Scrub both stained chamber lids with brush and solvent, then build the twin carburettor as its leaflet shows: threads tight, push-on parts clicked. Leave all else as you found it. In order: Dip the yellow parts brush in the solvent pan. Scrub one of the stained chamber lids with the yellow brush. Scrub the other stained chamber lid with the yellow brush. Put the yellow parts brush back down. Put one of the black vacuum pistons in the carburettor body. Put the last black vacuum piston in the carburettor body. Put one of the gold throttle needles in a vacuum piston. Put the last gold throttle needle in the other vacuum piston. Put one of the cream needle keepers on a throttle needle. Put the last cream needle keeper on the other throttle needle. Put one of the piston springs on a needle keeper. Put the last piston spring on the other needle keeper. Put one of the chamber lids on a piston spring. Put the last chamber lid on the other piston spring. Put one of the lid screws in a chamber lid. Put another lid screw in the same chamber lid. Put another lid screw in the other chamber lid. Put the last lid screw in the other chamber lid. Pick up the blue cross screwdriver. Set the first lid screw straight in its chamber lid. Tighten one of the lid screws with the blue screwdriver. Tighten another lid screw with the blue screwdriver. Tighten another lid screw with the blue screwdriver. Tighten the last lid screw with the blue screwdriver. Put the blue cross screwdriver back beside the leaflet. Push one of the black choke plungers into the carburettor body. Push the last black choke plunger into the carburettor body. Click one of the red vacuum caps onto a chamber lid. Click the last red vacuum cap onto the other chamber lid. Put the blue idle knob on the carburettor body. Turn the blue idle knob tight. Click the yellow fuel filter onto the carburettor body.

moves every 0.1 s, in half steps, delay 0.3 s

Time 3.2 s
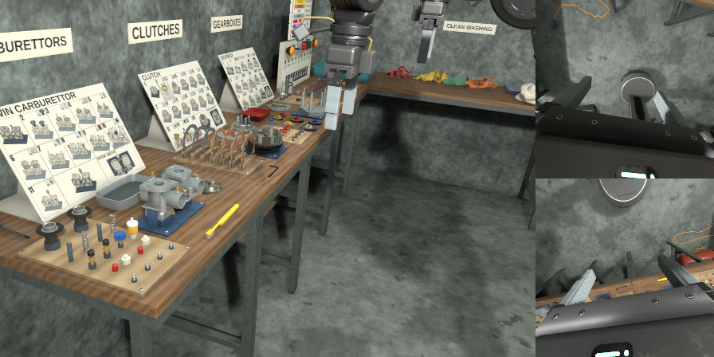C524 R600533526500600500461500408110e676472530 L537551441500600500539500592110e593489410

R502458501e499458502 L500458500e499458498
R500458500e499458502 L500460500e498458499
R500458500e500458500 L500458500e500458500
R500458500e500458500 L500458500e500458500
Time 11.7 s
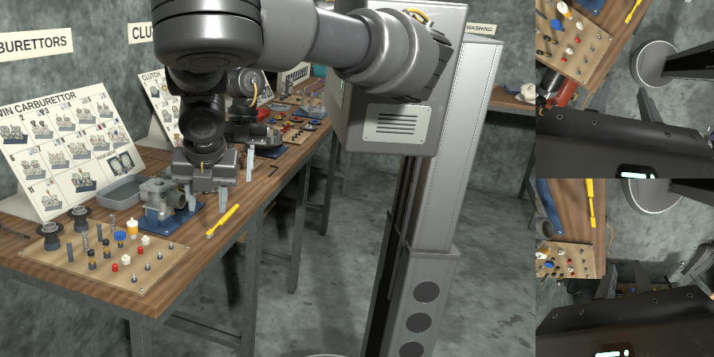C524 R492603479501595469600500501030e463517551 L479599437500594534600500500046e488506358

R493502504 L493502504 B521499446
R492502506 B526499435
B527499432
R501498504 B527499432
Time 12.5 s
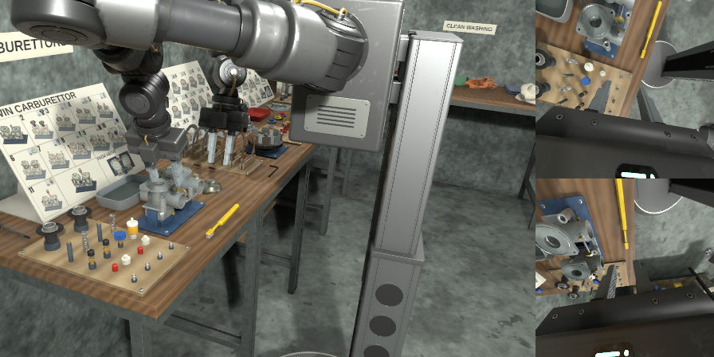C524 R476602507491595470596500471030e470517584 L451599470510594533595500470046e437506392

R503500497
R506498493
hold
hold
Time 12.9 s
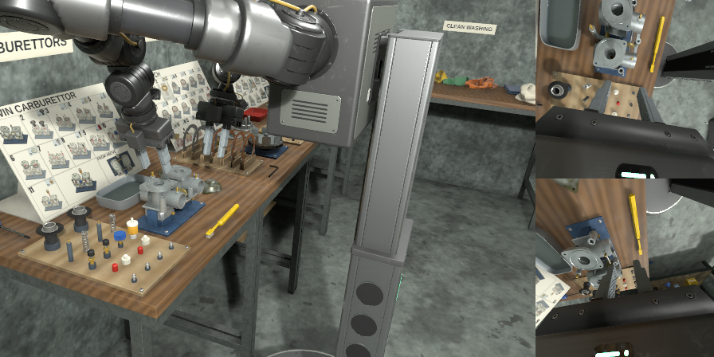C524 R473603516489595471593500463030e474517593 L445599482513594531592500462046e424506405

hold
R497502503
L500500500
hold
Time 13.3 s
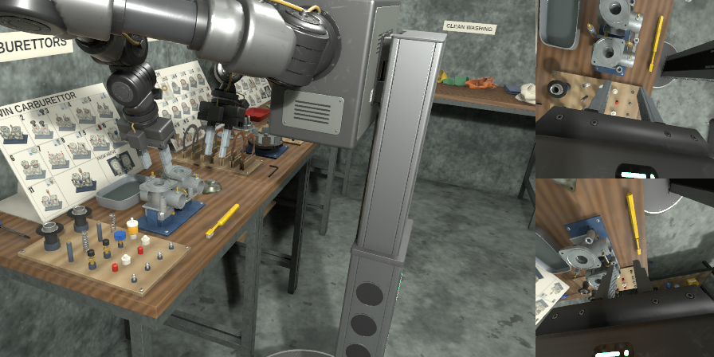C524 R474602515489595471593500463030e473517592 L446599480513594532593500462046e425506404

hold
hold
R506520495
R512542489
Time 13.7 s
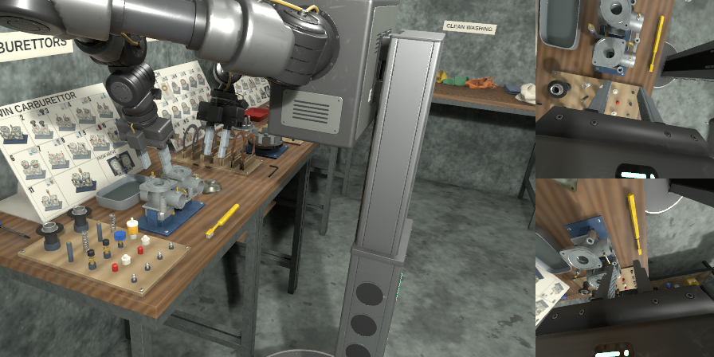C524 R474602515489595471593500463030e473517592 L446598480513594532593500462046e425506404

R518566482500498500500
R521578477
R526586476500498500500
R523582478
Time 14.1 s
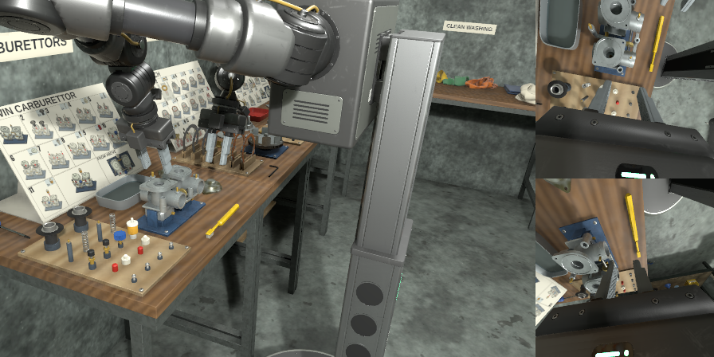C524 R476610513489595471593500464030e472525589 L446599480513594532593500462046e425506404

R520568483e503558476
R514548487500498500500e503540482
R509526492
hold
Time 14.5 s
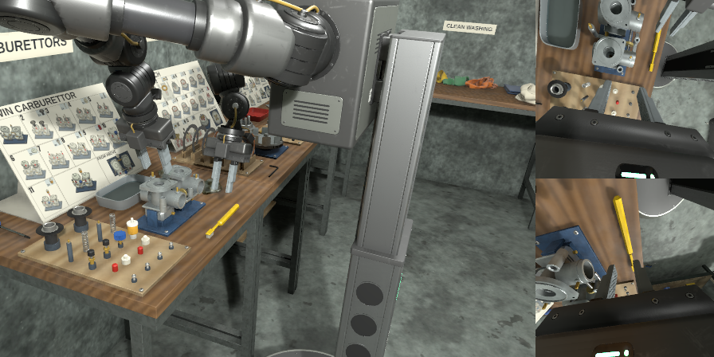C524 R480627508489595471594500465030e472541584 L446599480513594532593500462046e425506404

hold
hold
R502522501
R504544499
R504552499
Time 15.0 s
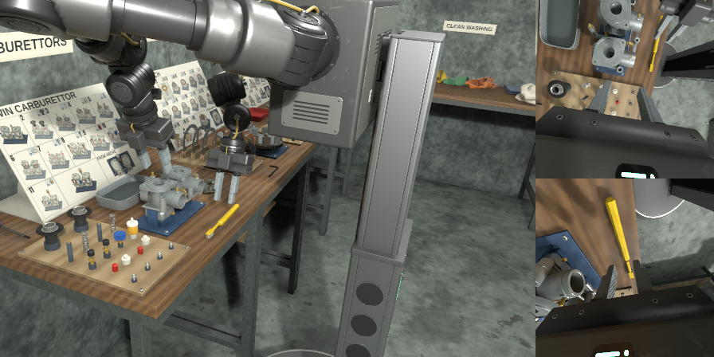C524 R481630507490595471594500466030e472544583 L446599480513594532593500462046e425506404

R500546500
R499538502
R500528500
R502516501
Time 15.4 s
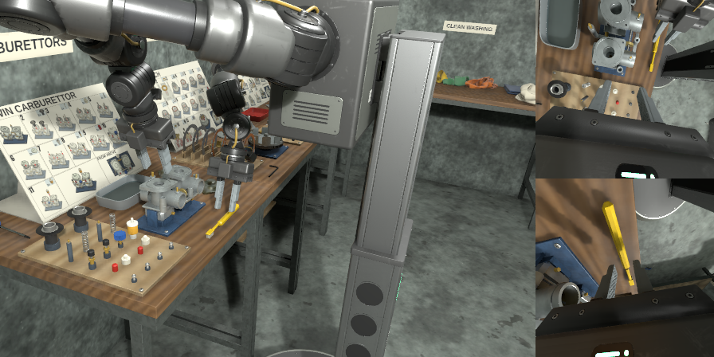C524 R482639507490595471594500466030e475553584 L446599480513594532593500462046e425506404

hold
hold
hold
R500500500500500500470
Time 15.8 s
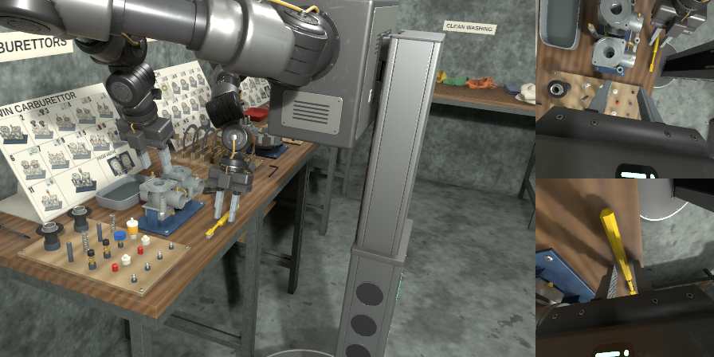C524 R482644507490595471594500466030e476556584 L446599480513594532593500462046e425506404

hold
hold
hold
hold
hold
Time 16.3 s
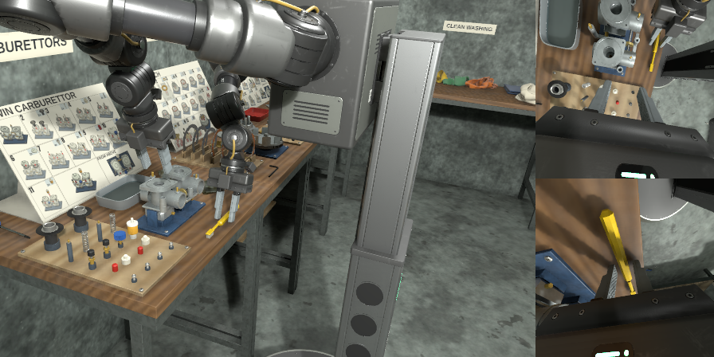C524 R482644507490595471594500466016e476556584 L446599480513594532593500462046e425506404

R500486500
R500460500
R493430504502500501500e477434493
R482404511504504499500e471402492
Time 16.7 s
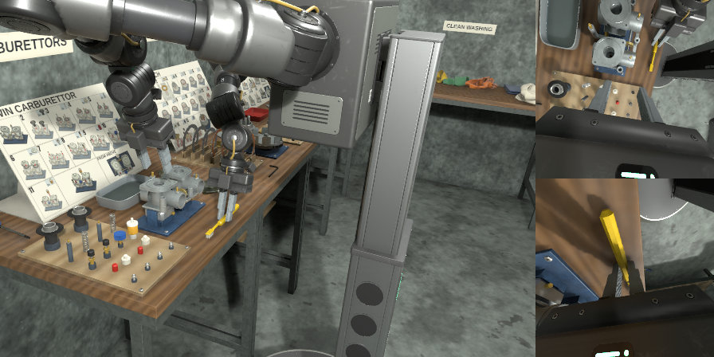C524 R482643507490595471594500466013e476555584 L446599480513594532593500462046e425506404

R465396525507508496500e478388498
R447402539512512495500
R429416550514514494500
R414432558515518492500
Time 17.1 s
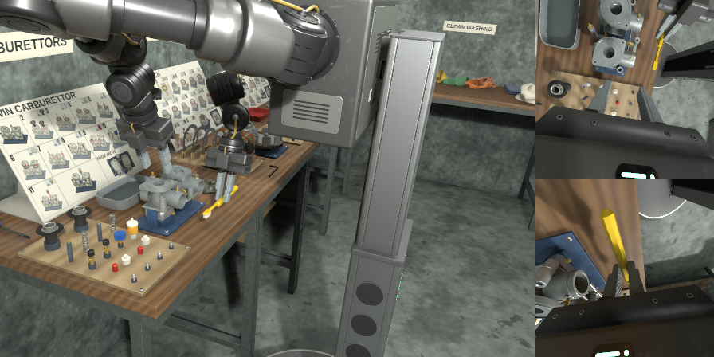C524 R478625509489596474593500463013e471538584 L446599480513594532593500462046e425506404

R406448566515518492500
R401462569515518492500e507446512
R400478571515520492500e503462503
R396492572515520492500e498476487
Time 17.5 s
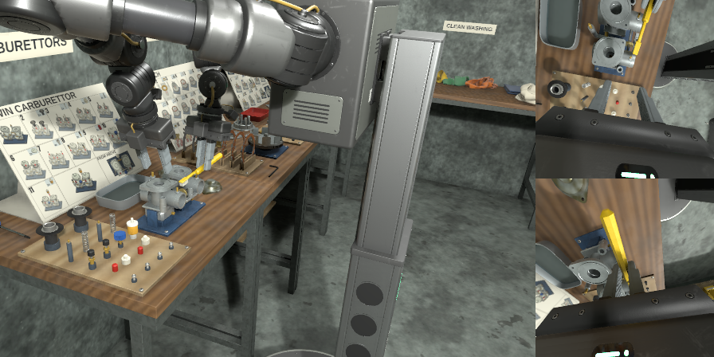C524 R461610521492599485588500452013e472520588 L446599480513594532593500462046e425506404

R398508570515518492500
R398520570515520490500
R411538563515518490500
R424554555513516491500
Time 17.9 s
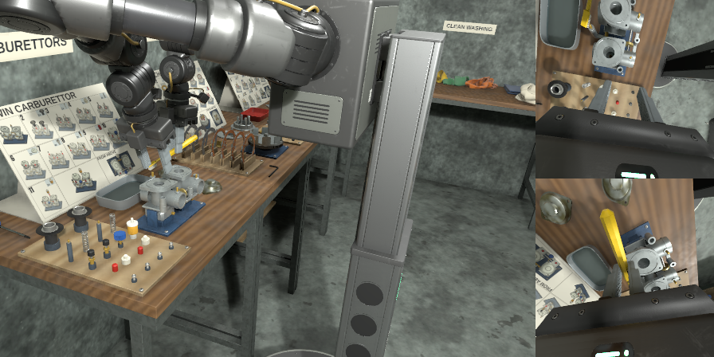C524 R440608536498600496580499441013e471515586 L446599480513594532593500462046e425506404

R447556539509512496500
R471548521506506500500
R490532507
R499516502
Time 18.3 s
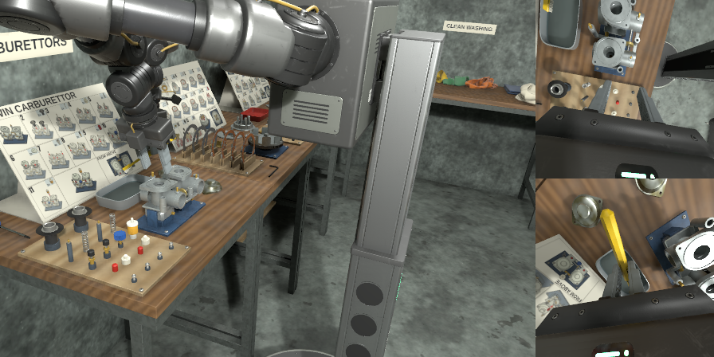C524 R424617547505600504573499431013e468522574 L446599480513594532593500462046e425506404

R502504501500500500500
hold
hold
R501516498
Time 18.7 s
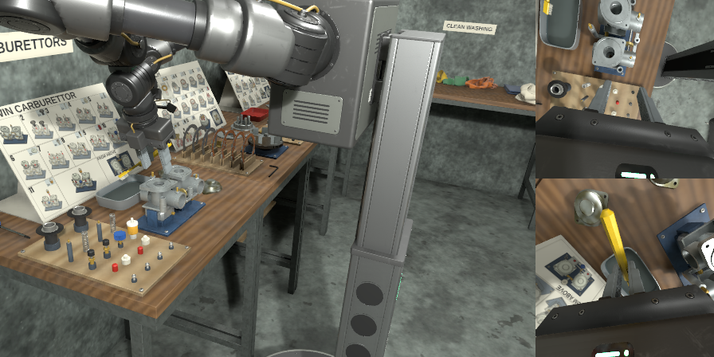C524 R423621549505600505572500431013e468526572 L446599480513594532593500462046e425506404

R500532500
R500540500
R499542502
R499538502
R499532502
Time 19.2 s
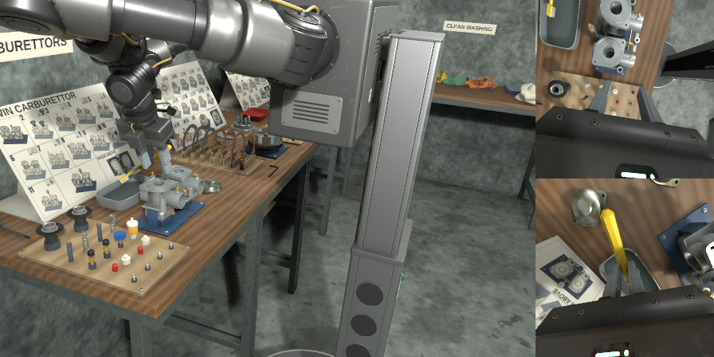C524 R423626548505600505572500431013e468530570 L446599480513594532593500462046e425506404

R503518505
R504506507
R501500498
R496498486
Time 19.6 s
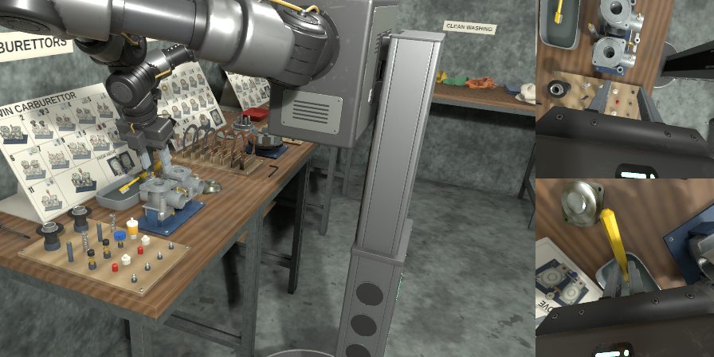C524 R422633549505600505572500431013e468535569 L446599480513594532593500462046e425506404

R497498489
R501500502
hold
hold
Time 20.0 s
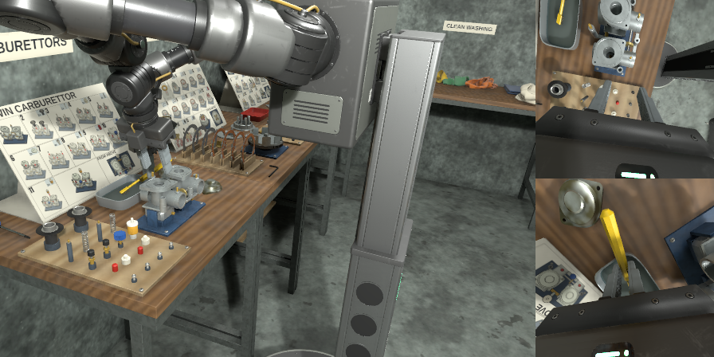C524 R422633548505600505572500431013e468535568 L446599480513594532593500462046e425506404

hold
hold
R501478498 L484502520498510501500
R500458500e500462513 L466504544496522501500
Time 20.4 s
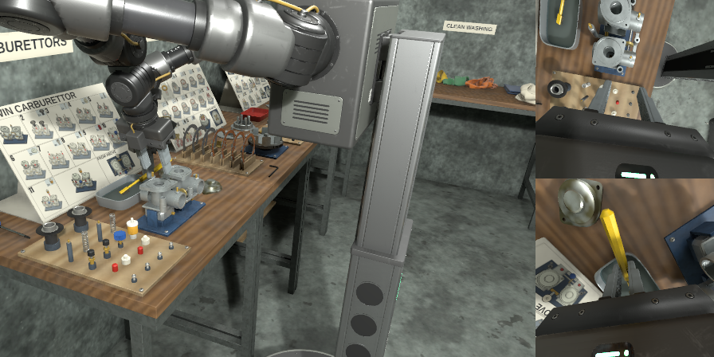C524 R422633549505600505572500431013e468535569 L446599480513594532593500462046e425506404

R499452504 L449504568495530503500
R503456503 L436504583495532503500
R521458494495506503500 L429506592495534503500e482492611
R540458485494514507500 L429506592494534505500e489492618
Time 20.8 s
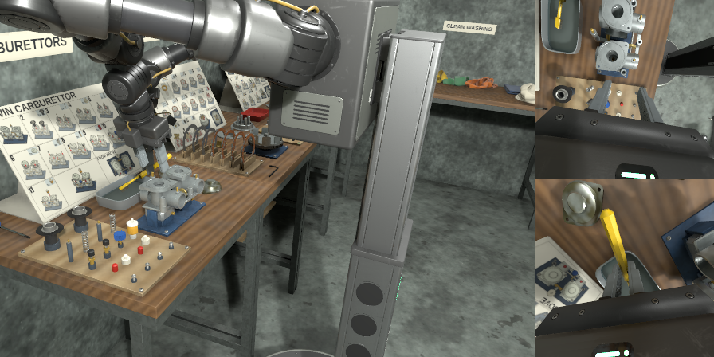C524 R422628548505600505572500431013e468529571 L441599486515595529588500453046e422505414

R561452478491520510500 L430506590496532505500e497494618
R572440473488522513500 L430506588496532505500
R579432471488522513500 L430506588496532507500
R579436471488522511500e526464562 L432506584496532507500
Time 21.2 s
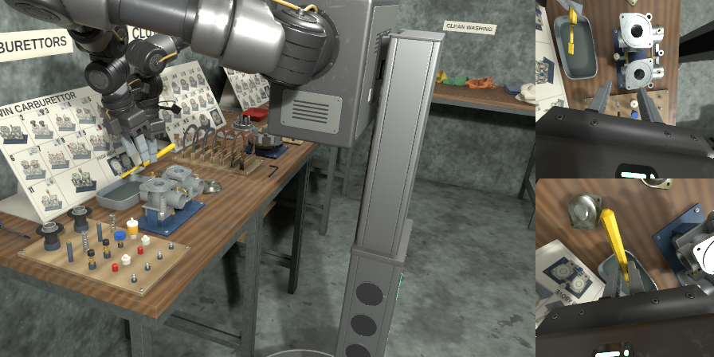C524 R428619546501600502568501426013e470523583 L427600505520596521574499433046e419504439

R563450477491520510500e519470541 L442506569498526506500
R547462482493516508500 L456504550498520506500
R526478489 L476502526499512504500
hold
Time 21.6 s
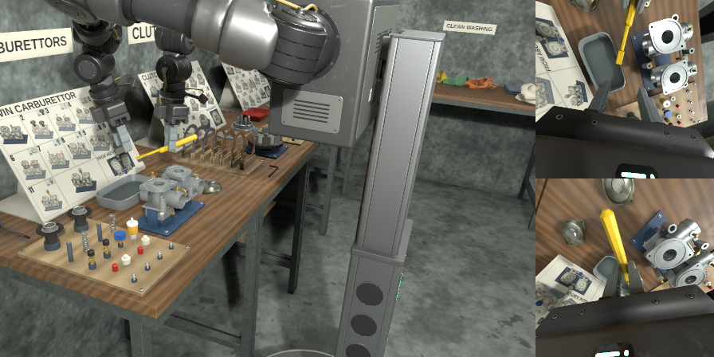C524 R444606541491599495555501416013e475516596 L412602523521597513556499417046e423506464

hold
hold
B500500499
B500500491
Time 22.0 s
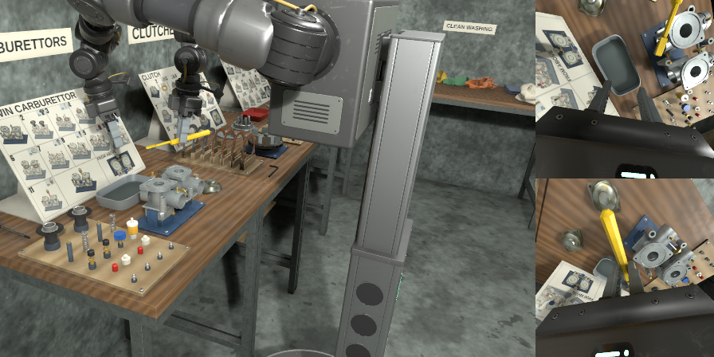C524 R448602539488599493550500414013e476514598 L408602528520597511550499413046e425506470

B500500476
R501500502 B500500459
R503500505 L502500507 B500500445
B500500436
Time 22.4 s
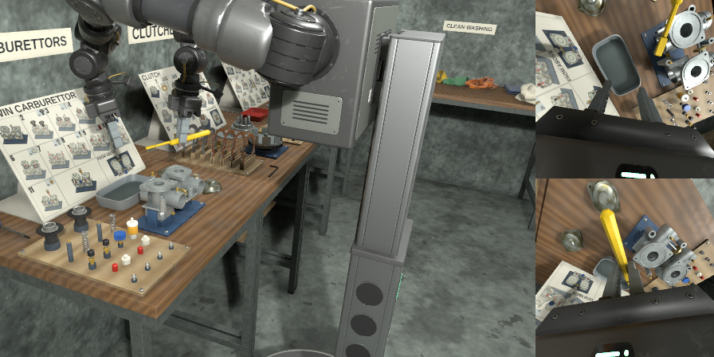C524 R449602540488599494549500413013e479514600 L409602530520597511549500413046e424506474

R503500505 B500500432
L502498501 B500500434
R501498498500502500500 B500500441
B501500452
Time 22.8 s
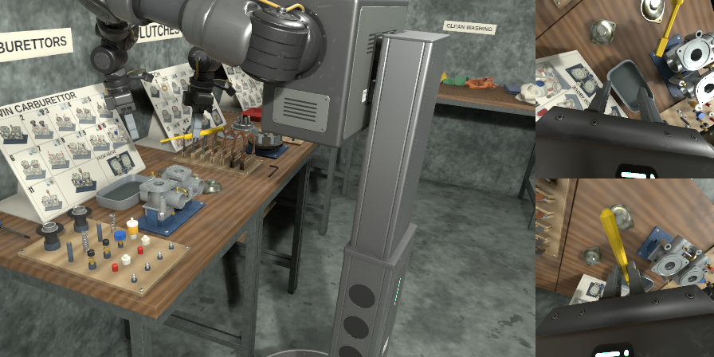C524 R459602558487599496534500406013e501514612 L417602554521597507533500406046e423507497

R499498496500500500500 B501500465
L497500497 B500500483
R497500497 L497500495
L498500493
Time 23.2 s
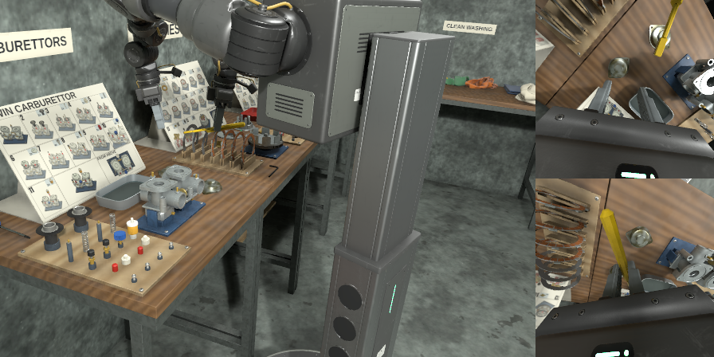C524 R472602572486599498517500401013e519514618 L430602576522597503517500402046e426506517

hold
hold
L501500502
hold
